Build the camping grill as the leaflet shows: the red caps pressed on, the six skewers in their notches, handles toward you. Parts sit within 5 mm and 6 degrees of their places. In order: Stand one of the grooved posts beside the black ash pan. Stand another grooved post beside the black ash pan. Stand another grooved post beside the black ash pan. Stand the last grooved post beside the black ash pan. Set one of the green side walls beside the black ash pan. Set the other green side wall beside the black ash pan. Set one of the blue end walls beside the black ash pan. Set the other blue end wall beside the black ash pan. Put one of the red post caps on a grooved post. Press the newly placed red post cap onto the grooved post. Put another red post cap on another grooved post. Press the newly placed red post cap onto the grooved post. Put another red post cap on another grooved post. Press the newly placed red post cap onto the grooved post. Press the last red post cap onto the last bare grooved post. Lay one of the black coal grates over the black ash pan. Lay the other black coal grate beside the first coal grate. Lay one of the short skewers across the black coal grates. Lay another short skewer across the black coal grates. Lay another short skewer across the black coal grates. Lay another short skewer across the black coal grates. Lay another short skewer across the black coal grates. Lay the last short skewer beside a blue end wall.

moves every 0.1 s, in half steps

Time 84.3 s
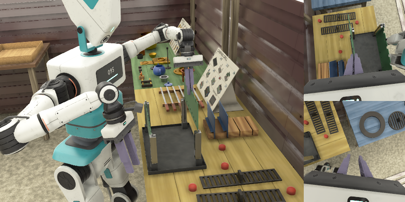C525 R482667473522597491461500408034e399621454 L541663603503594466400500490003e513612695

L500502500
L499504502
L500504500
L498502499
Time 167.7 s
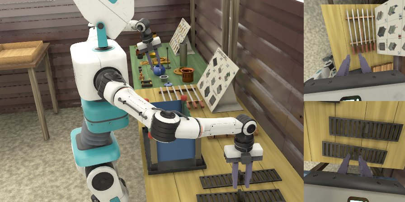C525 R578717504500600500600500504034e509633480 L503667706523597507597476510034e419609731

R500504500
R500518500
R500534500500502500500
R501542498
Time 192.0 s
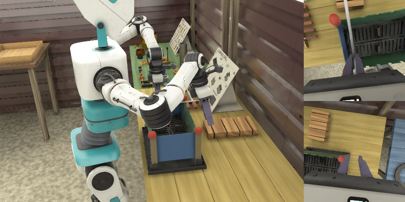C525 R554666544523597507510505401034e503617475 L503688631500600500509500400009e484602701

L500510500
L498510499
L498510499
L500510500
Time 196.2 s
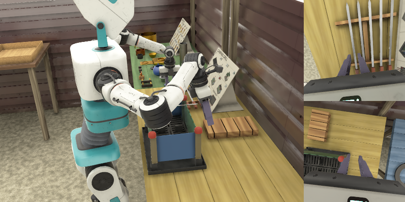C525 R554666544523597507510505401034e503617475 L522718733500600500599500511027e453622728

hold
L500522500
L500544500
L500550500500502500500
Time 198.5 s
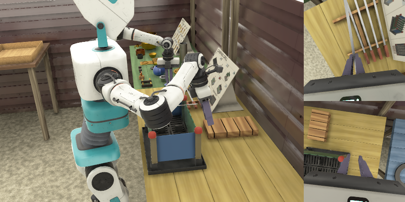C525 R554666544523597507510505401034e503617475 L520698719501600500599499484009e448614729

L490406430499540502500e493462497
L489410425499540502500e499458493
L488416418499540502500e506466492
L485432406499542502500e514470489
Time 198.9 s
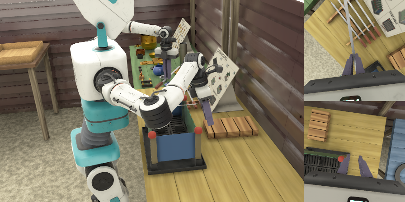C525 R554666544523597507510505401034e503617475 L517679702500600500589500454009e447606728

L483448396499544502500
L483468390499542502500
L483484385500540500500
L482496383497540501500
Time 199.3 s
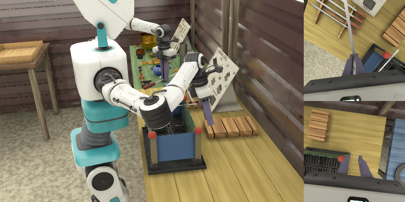C525 R554666544523597507510505401034e503617475 L513673677500600501569501428009e454601724

L482500383497538501500
L483502381497538501500e563478458
L482506383498540499500e567478449
L484510383498538499500e569484443
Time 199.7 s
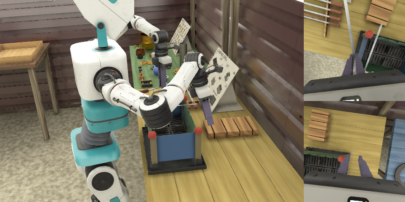C525 R554666544523597507510505401034e503617475 L509674650500600501544501410009e468596715

L484514383497538501500
L483518385497538501500
L483522390498536499500
L485528410498530499500
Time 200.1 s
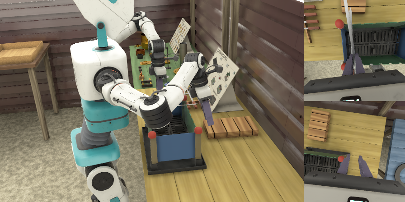C525 R554666544523597507510505401034e503617475 L505679626500600501517501402009e484595698

L491534432498522499500
L497540463498512499500
L499538487498504499500
L499524497
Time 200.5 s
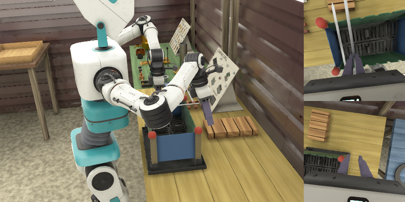C525 R554666544523597507510505401034e503617475 L504687619500600500509500400009e490599690

L500508500500500500500
hold
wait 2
L500502500
L500508500
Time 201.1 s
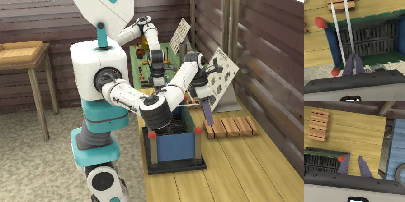C525 R554666544523597507510505401034e503617475 L504687618500600500509500400009e491600690

L500510500
L500510500
L500510500
L500508500
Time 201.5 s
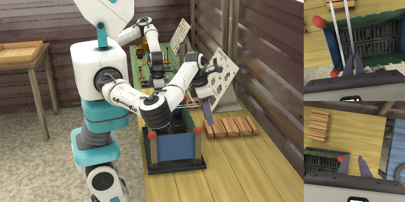C525 R554666544523597507510505401034e503617475 L504690618500600500509500400009e491601689

L500508500
L500510500
L500510500
L500508500
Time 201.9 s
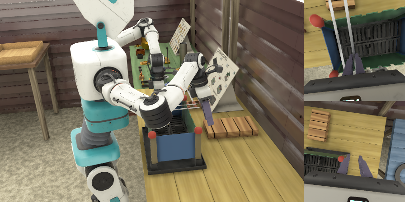C525 R554666544523597507510505401034e503617475 L504692619500600500509500400009e492602689

L500504500
hold
hold
L500500500500500500515
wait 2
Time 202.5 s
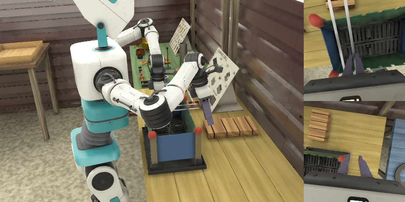C525 R554666544523597507510505401034e503617475 L504692619500600500509500400013e492603689

hold
hold
hold
L500484500
L499454502e487470505
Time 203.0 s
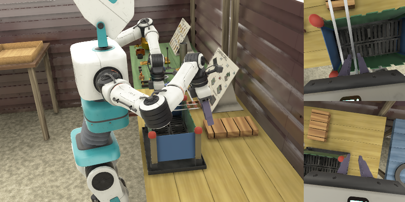C525 R554666544523597507510505401034e503617475 L504691619500600500509500400024e492602689

L502440514500496500503
L508444536500488500500
L516464566500476500500
L525488596500466500500
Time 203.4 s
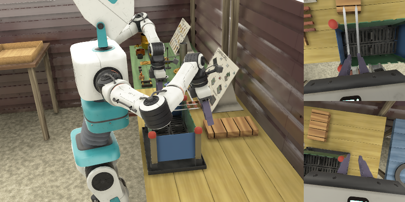C525 R554666544523597507510505401034e503617475 L506680627500600500519500402027e485596697

L528502613499460502500
L530506620502456501500
L529506622502456501500
L530502620502456501500e437510553
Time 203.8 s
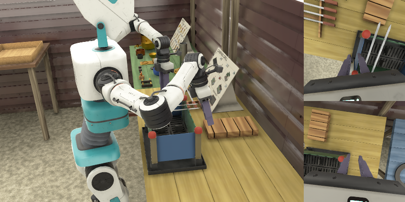C525 R554666544523597507510505401034e503617475 L513680653499600499550500413027e470600714

L530502620502456501500e441508544
L530500620503456499500e446512537
L530502620503456499500e454514530
L532504621503456499500e464512521
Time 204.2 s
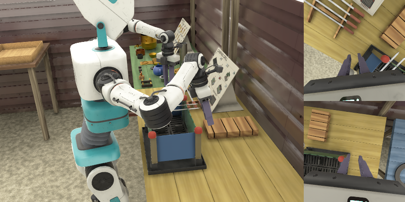C525 R554666544523597507510505401034e503617475 L518681677499600499573500432027e458603723

L530514620503456499500
L530528616503454499500
L527546611502454501500
L526562604500454500500
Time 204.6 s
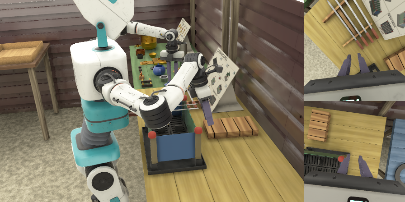C525 R554666544523597507510505401034e503617475 L526687706499600499594501466027e455608725

L525574596501456498500
L525580592503456499500
L524582583503460499500
L521582571503466499500
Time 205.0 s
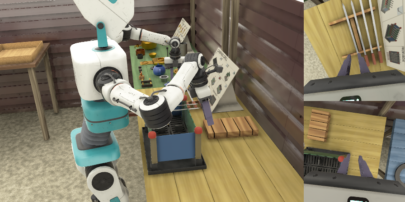C525 R554666544523597507510505401034e503617475 L530704727499600499600501499027e459616725

L516574549501476498500
L510562522502488496500
L507542505
L503518499
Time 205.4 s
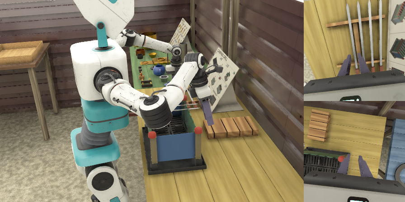C525 R554666544523597507510505401034e503617475 L532717734500600500599500511027e463624723

hold
hold
hold
L500522500e511506496
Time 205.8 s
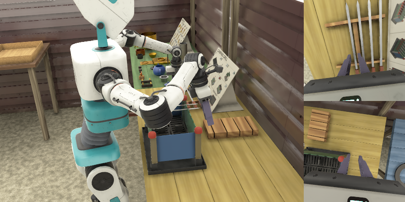C525 R554666544523597507510505401034e503617475 L532718734500600500599500510027e463624723

L500544500e517516492
L501550498
L500540500
L500522500
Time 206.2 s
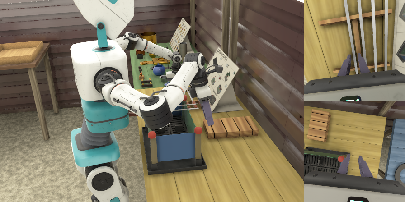C525 R554666544523597507510505401034e503618475 L532727734500600500599500510027e466628721

hold
hold
L500500500500500500473
hold
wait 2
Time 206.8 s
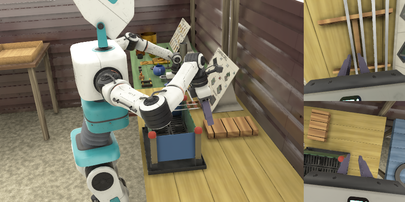C525 R554666544523597507510505401034e503618475 L532728734500600500599500510017e466628721

hold
hold
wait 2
L500472500
L500440500
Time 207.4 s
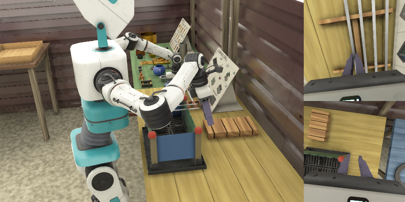C525 R554666544523597507510505401034e503618475 L532726734500600500599500510009e465627722

L498418495500502500500
L495410482499508502500
L492408459499520502500
L486410437500530500500
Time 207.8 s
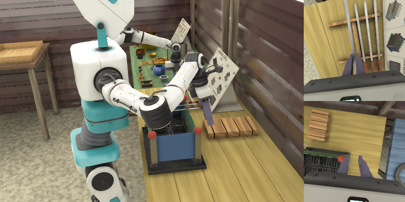C525 R554666544523597507510505401034e503618475 L531707729500600500600500503009e460617725

L483410425500536500500
L482412422499538502500
L481416419499538502500e490460498
L482420413499540502500e494456493
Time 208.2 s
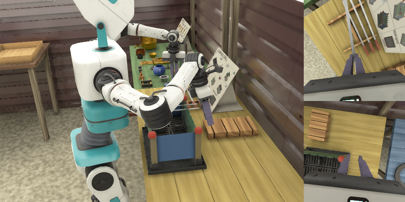C525 R554666544523597507510505401034e503617475 L528687712501600501597500474009e454608726

L479430405499540502500
L477442398499540502500
L476460391499542502500
L474478386497540501500
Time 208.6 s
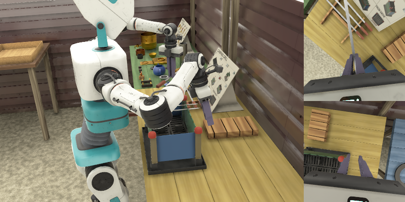C525 R554666544523597507510505401034e503617475 L522674690500600501584500445009e456601723

L475490384497538501500
L475498384499538502500
L473502383499538502500e549480463
L474504381497538501500e552480457
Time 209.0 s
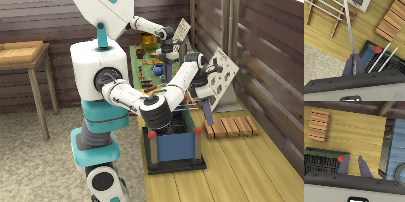C525 R554666544523597507510505401034e503617475 L516673664500600501564501423009e465597717

L474506381498538499500
L475510384498538499500
L474516386497538501500
L475522384497538501500
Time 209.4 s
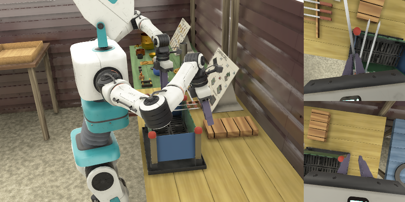C525 R554666544523597507510505401034e503617475 L511675641500600501542501409009e479595704

L476524386498538499500
L477526394498534499500
L484528412498526499500e544506425
L491530431498518499500
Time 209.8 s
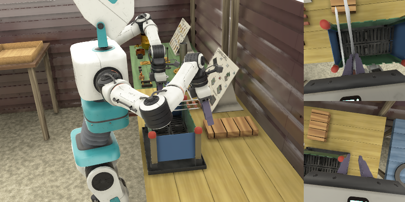C525 R554666544523597507510505401034e503617475 L506682614500600501513501401009e491596685

L498530451
L500526465498502499500
L502514481
L500504496500500500500
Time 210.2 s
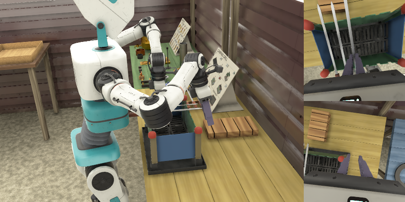C525 R554666544523597507510505401034e503617475 L505687606500600500509500400009e495599678

L500500500
hold
hold
L500504500
L502508501
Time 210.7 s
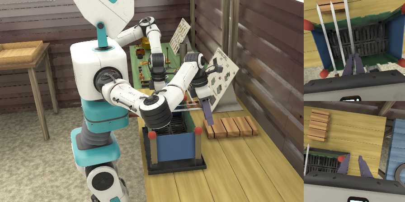C525 R554666544523597507510505401034e503617475 L505687606500600500509500400009e496599677

L502510501
L500510500
L498510499
L500510500
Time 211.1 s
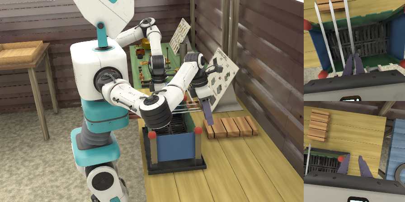C525 R554666544523597507510505401034e503617475 L505690606500600500509500400009e496600677

L500508500
L500508500
L500510500500502500500
L500510500
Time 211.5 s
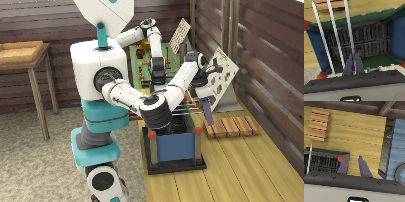C525 R554666544523597507510505401034e503617475 L505692606500600500509500400009e496601677

hold
hold
L500502500499500502515
hold
hold
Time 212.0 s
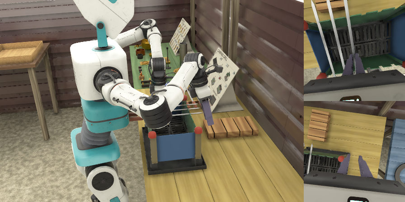C525 R554666544523597507510505401034e503617475 L505693606500600500509500400009e497602677

hold
L500500500
hold
L500494500
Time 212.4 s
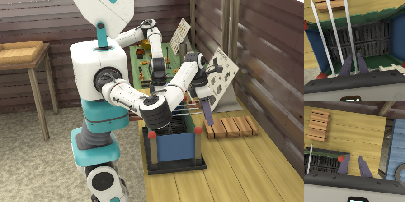C525 R554666544523597507510505401034e503617475 L505693606499600500509500400024e497602677

L500468500
L500442504501498498503
L494438524501488498500
L485448548500476500500
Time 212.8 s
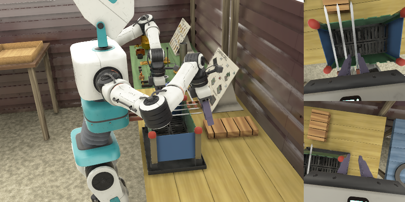C525 R554666543523597507510505401034e503617475 L504681610500600500515500401027e494596680

L478468580499462502500
L471486605501448503500
L468494617502442501500
L466494621502440501500e409490602
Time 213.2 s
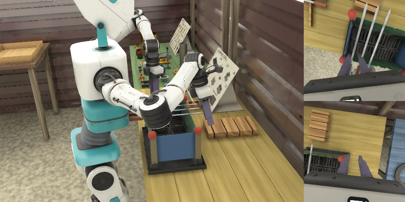C525 R554666544523597507510505401034e503617475 L498678633500600499552499415027e481593701

L465492622502440501500e395496598
L464492622502440501500e385510591
L465494624502438501500e377522581
L465494624501438503500
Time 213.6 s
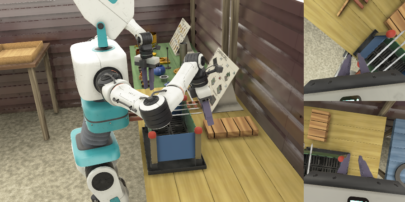C525 R554666544523597507510505401034e503617475 L490676660500600499585499448027e454595722

L465494624503440503500
L465494622504440502500
L467494623504438502500
L466494625504438502500
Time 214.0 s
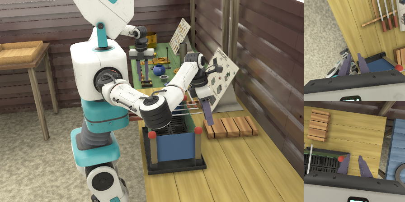C525 R554666544523597507510505401034e503617475 L483674687500600499600500492027e425608732

L466494627504440502500
L466492625502440501500
L468492617502442501500
L471494605504448502500
